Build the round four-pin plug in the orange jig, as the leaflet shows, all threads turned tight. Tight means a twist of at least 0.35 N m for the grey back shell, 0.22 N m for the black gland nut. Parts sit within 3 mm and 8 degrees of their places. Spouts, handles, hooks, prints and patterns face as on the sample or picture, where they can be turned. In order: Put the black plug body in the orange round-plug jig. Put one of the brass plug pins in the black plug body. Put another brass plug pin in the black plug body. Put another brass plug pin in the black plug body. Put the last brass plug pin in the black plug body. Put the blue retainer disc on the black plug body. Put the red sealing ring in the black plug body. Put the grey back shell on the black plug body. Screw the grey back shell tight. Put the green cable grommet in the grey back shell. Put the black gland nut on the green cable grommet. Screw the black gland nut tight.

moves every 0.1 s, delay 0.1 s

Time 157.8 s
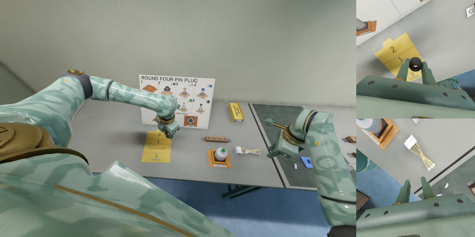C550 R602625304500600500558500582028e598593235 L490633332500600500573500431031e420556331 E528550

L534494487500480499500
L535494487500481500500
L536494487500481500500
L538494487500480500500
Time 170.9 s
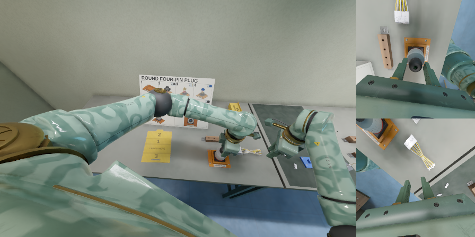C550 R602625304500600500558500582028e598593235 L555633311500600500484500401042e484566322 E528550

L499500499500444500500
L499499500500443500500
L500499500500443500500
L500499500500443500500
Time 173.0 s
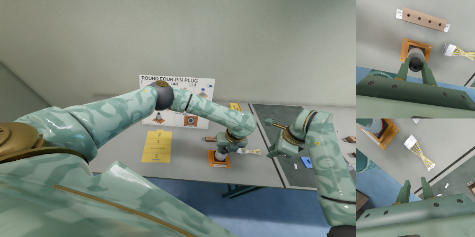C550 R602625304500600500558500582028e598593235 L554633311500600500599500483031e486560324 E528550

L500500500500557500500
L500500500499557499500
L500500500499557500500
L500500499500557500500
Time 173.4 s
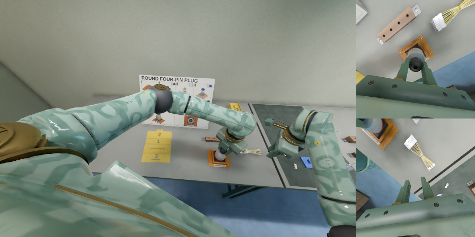C550 R602625304500600500558500582028e598593235 L554633311500600500553500415031e485563323 E528550

L500500499500557500500
L500500500500557499500
L500500500500557499500
L500500500500557500500
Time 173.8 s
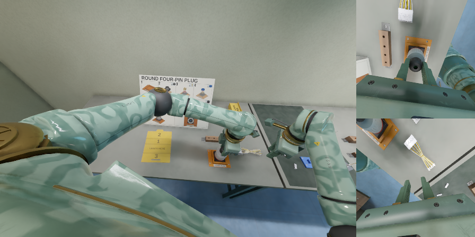C550 R602625304500600500558500582028e598593235 L554633311500600500473500404031e484566322 E528550

L500500500500557500500
L500500499500557500500
L500500499500557499500
L500500500500557500500
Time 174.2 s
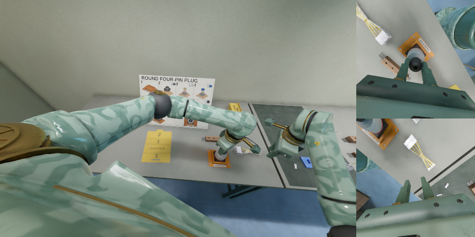C550 R602625304500600500558500582028e598593235 L554633311500600500410500455031e484568322 E528550

L500500500500557500500
L500500500500557500500
L500500500500557499500
L500500500500557499500
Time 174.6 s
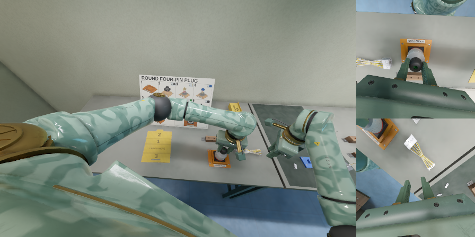C550 R602625304500600500558500582028e598593235 L554634311500600500407500537031e483570321 E528550

L500500500500557500500
L500500500500557500500
L500500500500535500511
L500500500500497500500
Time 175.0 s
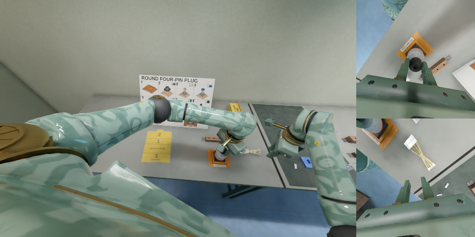C550 R602625304500600500558500582028e598593235 L554634311500600500462500592031e483572320 E528550

L500499500500466500500
L500499499500451500500
L500499499500445500500
L500500499500443500500
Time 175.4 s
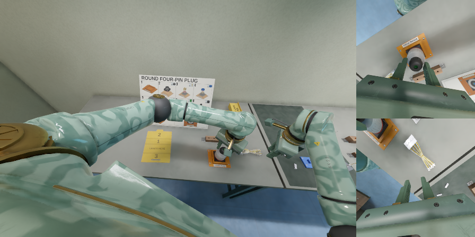C550 R602625304500600500558500582028e598593235 L554634311500600500422500563042e483571320 E528550

L499500500500443500500
L499500500500443500500
L500499500500443500500
L500499500500443501500
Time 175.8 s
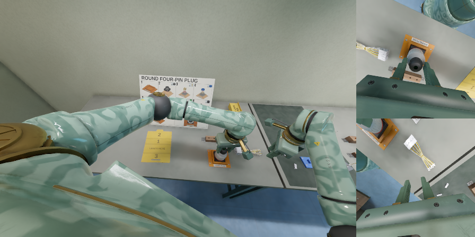C550 R602625304500600500558500582028e598593235 L554634311500600500401500484042e483570321 E528550

L500499499500443501500
L500500499500443500500
L500500499500443500500
L499499500500443500500
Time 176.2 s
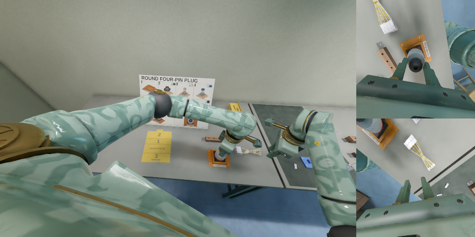C550 R602625304500600500558500582028e598593235 L555634311500600500446500416042e484568322 E528550

L499499500500444500500
L500499500500443501500
L500499500500443501500
L500500499500443500500
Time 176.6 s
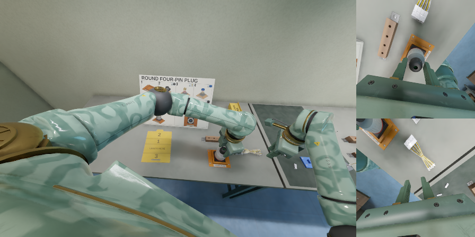C550 R602625304500600500558500582028e598593235 L555633311500600500526500403042e484565323 E528550

L499500499500443500500
L499499500500443500500
L500499500500443500500
L500500500500444500500
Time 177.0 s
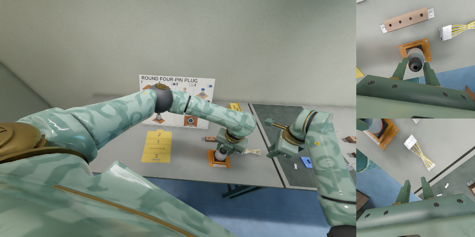C550 R602625304500600500558500582028e598593235 L554633311500600500589500455042e485563323 E528550

L500500500500444500500
L500499500500443500500
L499499499500455500500
L500499499500478500500
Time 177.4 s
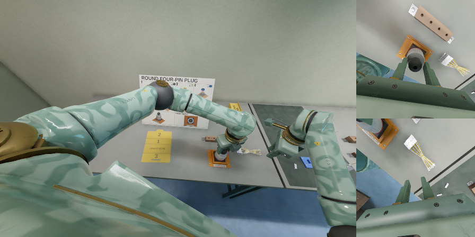C550 R602625304500600500558500582028e598593235 L555634311500600500594500534042e485560324 E528550

hold
L500500500
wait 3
L499500500
hold
L499499499
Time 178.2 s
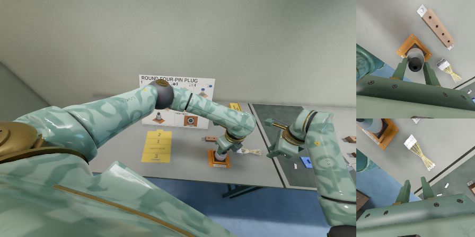C550 R602625304500600500558500582028e598593235 L554634311500600500590500544042e486560324 E528550

L499499499
hold
L500500500500502500460
L500500500500516500460
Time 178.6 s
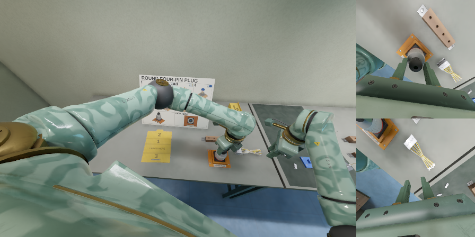C550 R602625304500600500558500582028e598593235 L554634311500600500590500543042e485560324 E528550

L500500499500533500460
L499499499500544500500
L499499500500550500500
L500500500500552500500
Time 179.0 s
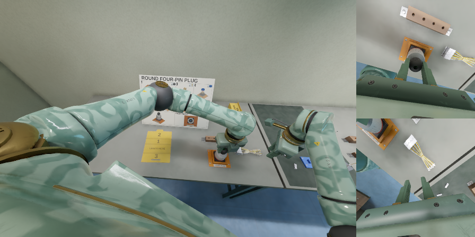C550 R602625304500600500558500582028e598593235 L554634311500600500600500495030e485561324 E528550

L500500500500553500500
L500500499500553500500
L500499499500553500500
L499499499500552500500
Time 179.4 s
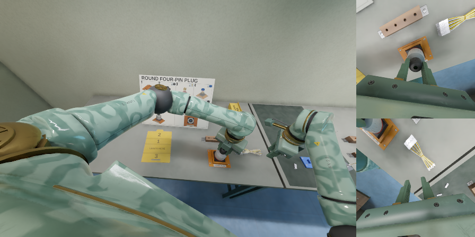C550 R602625304500600500558500582028e598593235 L554634311500600500568500427030e484564323 E528550

L499500500500552500500
L499500500500553500500
L500500500500553500500
L500500500500553500500
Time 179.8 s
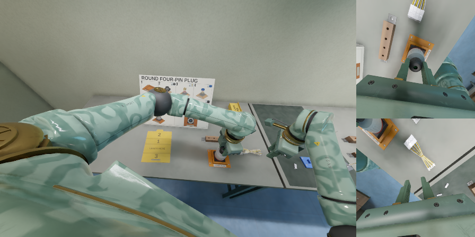C550 R602625304500600500558500582028e598593235 L554634311500600500497500400030e484566323 E528550

L500500499500553500500
L499500499500552500500
L499500499500552500500
L499500500499553500500
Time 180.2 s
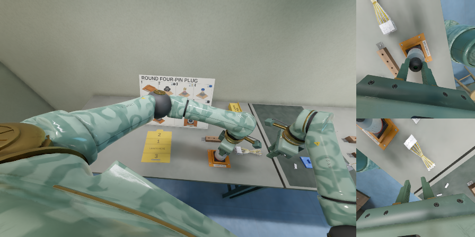C550 R602625304500600500558500582028e598593235 L554634311500600501428501430030e483568322 E528550

L500500500499553500500
L500500500500553500500
L499500499500553500500
L499500499500552500500
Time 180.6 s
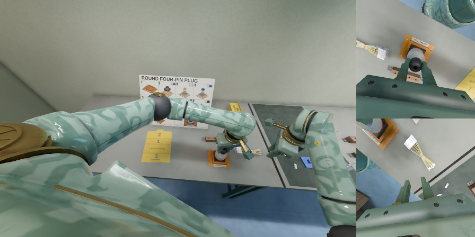C550 R602625304500600500558500582028e598593235 L554634311500600500400500501030e483570321 E528550

L499500500500552500500
L500500500500553500500
L500500500500551501500
L500500500500540501500
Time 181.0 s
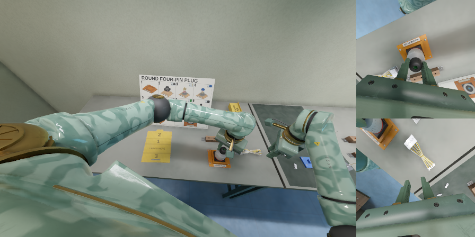C550 R602625304500600500558500582028e598593235 L554634311500600500429500570030e483571321 E528550

L499500500500527500500
L499500500500521500500
L499500500500521500500
L499500500500521500500
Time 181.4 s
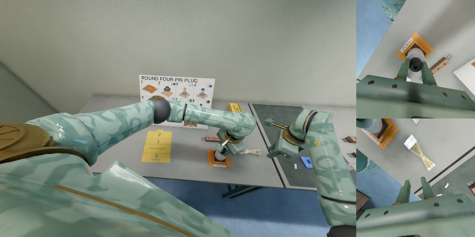C550 R602625304500600500558500582028e598593235 L554634311500600500462500593030e482572320 E528550

L499500500500520500500
L500500500500515501500
L500500500500500500500
hold
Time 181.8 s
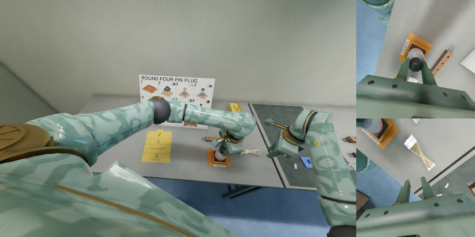C550 R602625304500600500558500582028e598593235 L554634311500600500483500599030e482573320 E528550

hold
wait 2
L500500500500499500512
hold
hold
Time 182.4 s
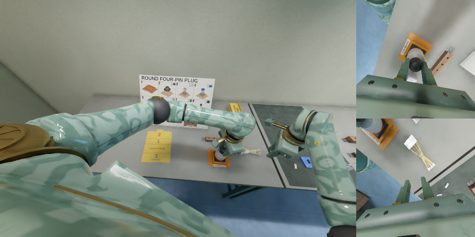C550 R602625304500600500558500582028e598593235 L554634311501600500480500598036e482573320 E528550

hold
L499499499
L499492499
L499482500500500500517
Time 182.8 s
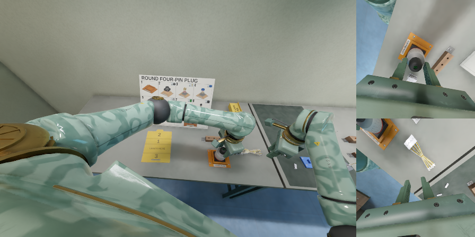C550 R602625304500600500558500582028e598593235 L554634311501600500479500598042e482573320 E528550

L490474503
L476469508
L463469513
L455472515
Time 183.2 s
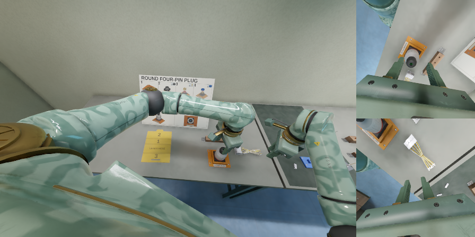C550 R602625304500600500558500582028e598593235 L545621314501600500479500598059e473566328 E528550

L453476515
L456478515
L465483512
L475488508
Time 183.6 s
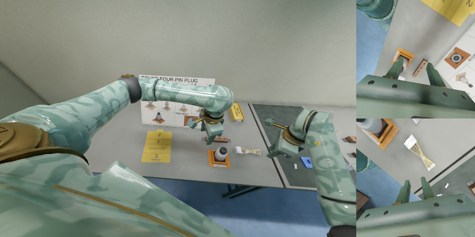C550 R602625304500600500558500582028e598593235 L529613319501600500479500598059e459561333 E528550

L486494504
L494497501500500501500
hold
hold
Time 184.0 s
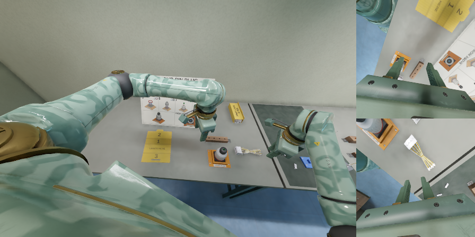C550 R602625304500600500558500582028e598593235 L524610321501600500479500598059e453558335 E528550

hold
hold
hold
hold
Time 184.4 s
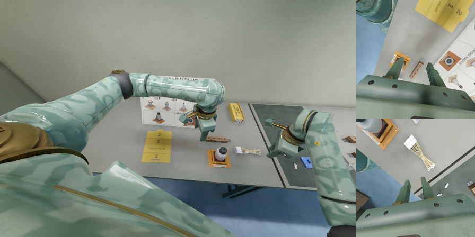C550 R602625304500600500558500582028e598593235 L524610321500600500479500598059e453558335 E528550

hold
hold
hold
hold
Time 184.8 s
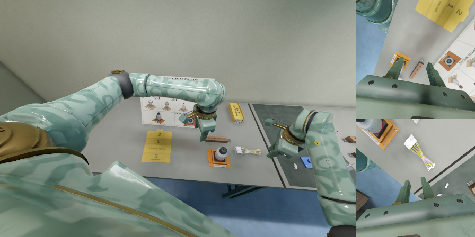C550 R602625304500600500558500582028e598593235 L524610321500600500479500598059e453558335 E528550

done
